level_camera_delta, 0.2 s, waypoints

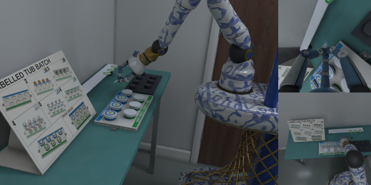R -65 484 1266, -70 70 17, 68 72 -17, 0, tips 0 -3 143, 5 6 146, -4 6 146. Base. Camera 578, 2 40 92, 100 -6 0

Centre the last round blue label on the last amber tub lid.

R526514483498500489542t500522482i466477464m534477464 B500500500
